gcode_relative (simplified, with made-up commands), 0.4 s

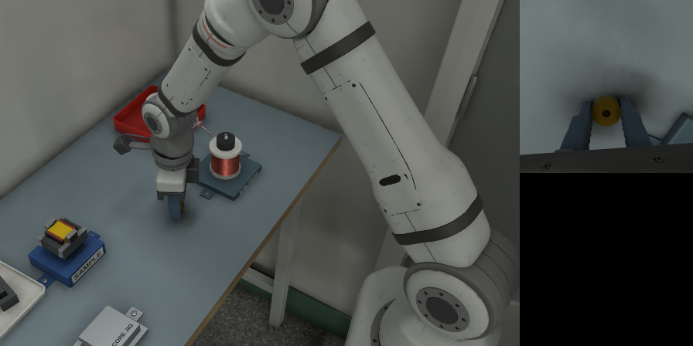R 537 -170 15, -1 0 -100, 33 -94 0, 29. Base. Camera 188 480 821, 20 -69 -70, -94 -33 5

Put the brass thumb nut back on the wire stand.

G91 G1 X-1.1 Y-2.9 Z59.6 A0.0 B0.0 C18.8 S0.0
